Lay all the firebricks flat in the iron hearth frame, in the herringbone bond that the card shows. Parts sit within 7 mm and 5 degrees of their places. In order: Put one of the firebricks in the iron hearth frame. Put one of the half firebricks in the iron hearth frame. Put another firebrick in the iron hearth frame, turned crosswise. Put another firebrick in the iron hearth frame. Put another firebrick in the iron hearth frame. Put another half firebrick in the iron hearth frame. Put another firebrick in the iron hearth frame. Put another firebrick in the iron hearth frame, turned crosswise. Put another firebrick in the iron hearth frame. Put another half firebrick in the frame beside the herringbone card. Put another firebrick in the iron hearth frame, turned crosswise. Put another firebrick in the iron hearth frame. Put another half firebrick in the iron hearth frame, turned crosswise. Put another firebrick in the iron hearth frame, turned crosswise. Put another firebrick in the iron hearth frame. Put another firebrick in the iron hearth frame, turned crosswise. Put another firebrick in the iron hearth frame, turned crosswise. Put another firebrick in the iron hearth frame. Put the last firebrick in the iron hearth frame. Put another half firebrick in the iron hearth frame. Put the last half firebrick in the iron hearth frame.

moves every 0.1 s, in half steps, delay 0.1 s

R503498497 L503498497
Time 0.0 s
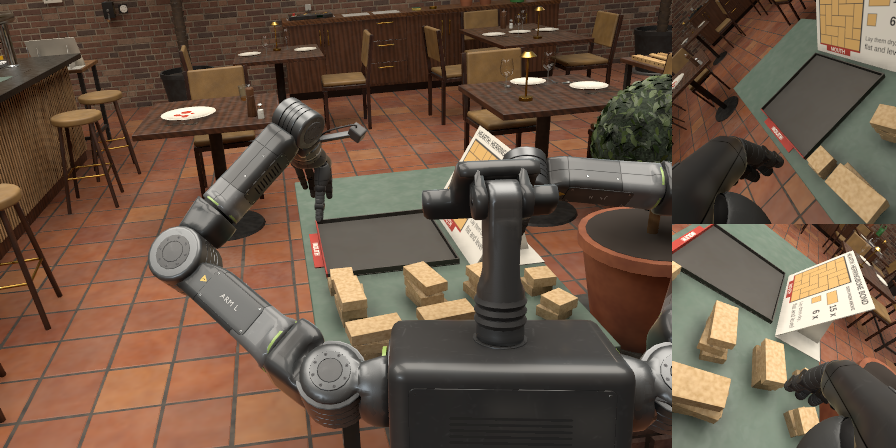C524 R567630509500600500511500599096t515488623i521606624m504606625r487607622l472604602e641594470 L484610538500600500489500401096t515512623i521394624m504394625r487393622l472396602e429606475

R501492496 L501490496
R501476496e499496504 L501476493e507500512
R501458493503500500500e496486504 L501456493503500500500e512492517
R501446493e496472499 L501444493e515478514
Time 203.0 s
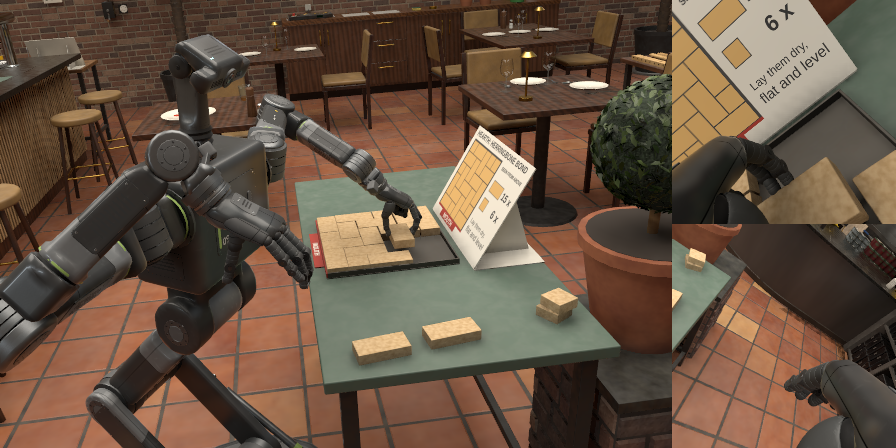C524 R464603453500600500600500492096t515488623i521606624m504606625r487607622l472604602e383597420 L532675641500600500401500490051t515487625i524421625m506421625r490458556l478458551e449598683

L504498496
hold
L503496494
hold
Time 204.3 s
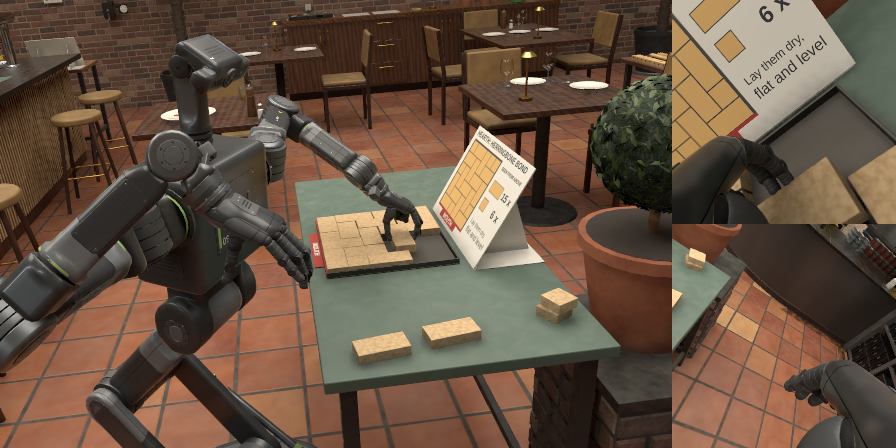C524 R464603453500600500600500492096t515488623i521606624m504606625r487607622l472604602e383597420 L532681641500600500401500489051t515487625i524421625m506421625r490458556l478458551e452599683

L501508496
L503502497
hold
L501502499
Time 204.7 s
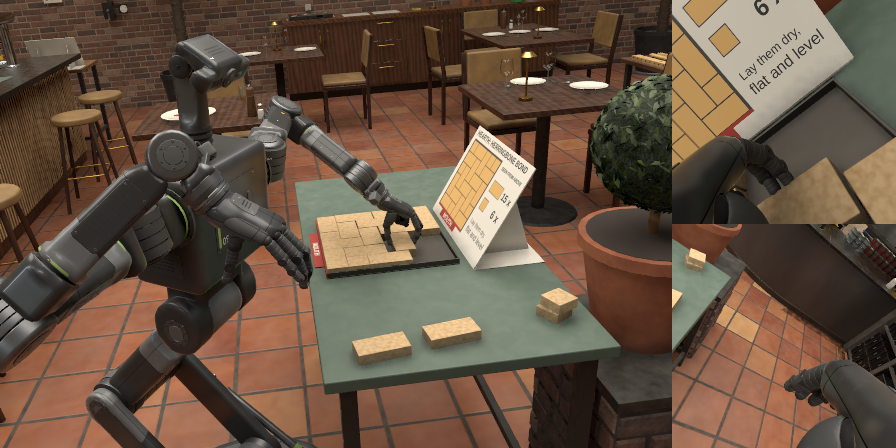C524 R464603453500600500600500492096t515488623i521606624m504606625r487607622l472604602e383597420 L532682641501600500401501489051t515487625i524421625m506421625r490458556l478458551e453600683

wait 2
L501504499t502481497i499510499m500509498
Lt500497500i500502500m500502500
Lt500501500i500499500m500499500
L501502499500500503500t500501500i500498500m500498500
L503498500499500513500t500501500i500498500m500498500
L506494500497500524500t500502500i500498500m500498500
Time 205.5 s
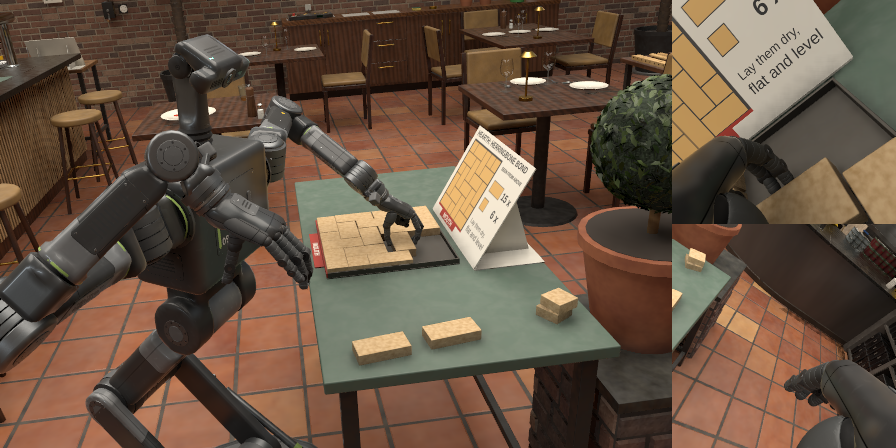C524 R464603453500600500600500492096t515488623i521606624m504606625r487607622l472604602e383597420 L533683640500600500401500489056t515490625i524419625m507419625r490458556l478458551e454599683

L507490501497500530500t500506500i500495500m500495500r500501502l500501502
L504490498497500530500t500504500m500496500r500501504l500501503
L493492496498500520500t500501500l501502506
L480496495r500501506l500501504
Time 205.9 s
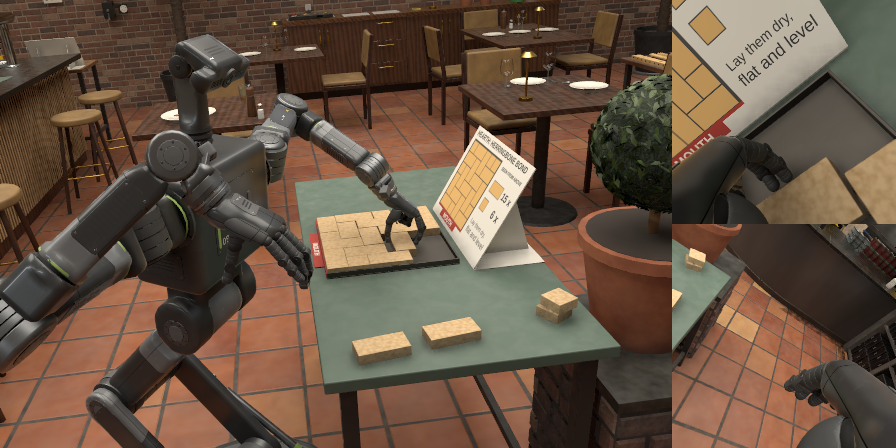C524 R464603453500600500600500492096t515488623i521606624m504606625r487607622l472604602e383597420 L533681641483599498402483489064t515494625i524415625m507415625r490459558l478459553e459598682

L472498495l500500503
L472500495t500499500i499501500r500501505l500500502
L477500495r500500502
L484500496r500500502
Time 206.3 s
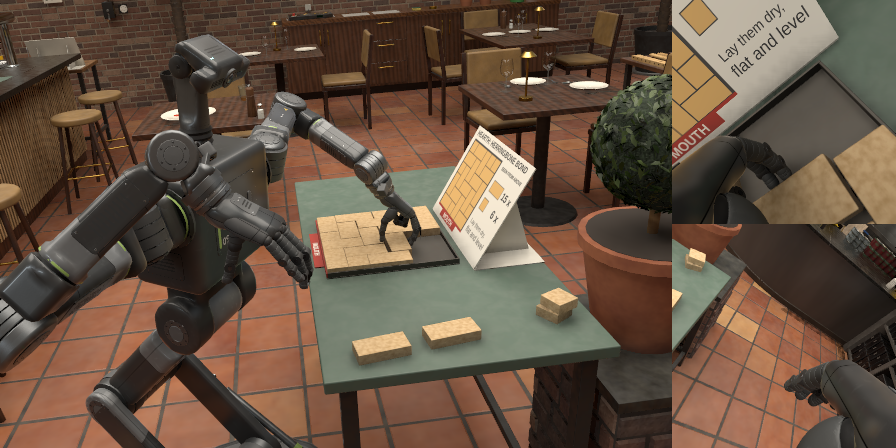C524 R464603453500600500600500492096t515488623i521606624m504606625r487607622l472604602e383597420 L527681640479598498403479489064t515493625i524414625m507414625r490460565l478460558e456596682

L491500497l501500501
hold
Lm499502501
Ll500501501
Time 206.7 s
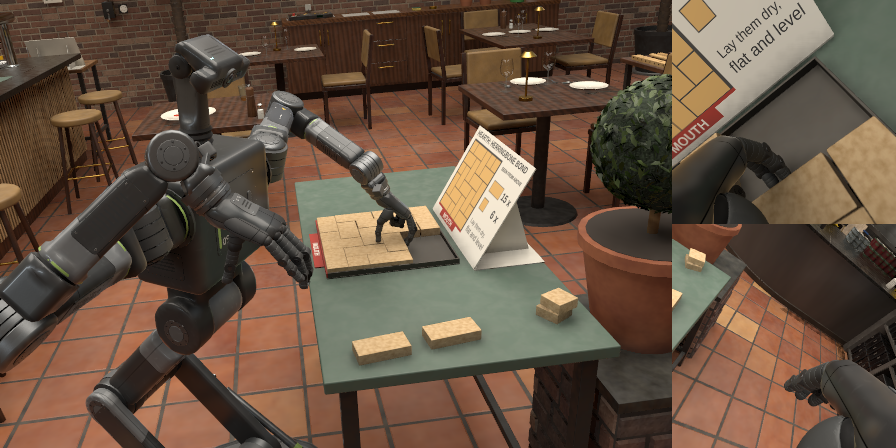C524 R464603453500600500600500492096t515488623i521606624m504606625r487607622l472604602e383597420 L526681640480598498403479489065t515493625i523413625m506413626r490460566l479461559e455596682

Li500503501
L503494500t500505500i500497501m500497500
L506486500i500496501m500496500
L508474491500504500500i500496500m500496500
L510460474500510497500m501498499e496506502
L515454443501520493500i500500499
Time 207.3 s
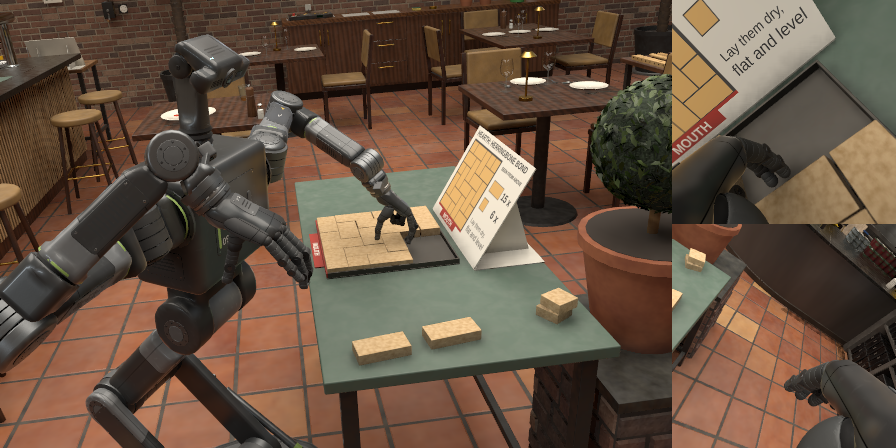C524 R464603453500600500600500492096t515488623i521606624m504606625r487607622l472604602e383597420 L527678639480598498403479491074t515497625i524409626m506409626r490460566l479461560e454596683

L520458409501532487500
L523468382499544483500
L524476375498548482500
L525482370495548482500
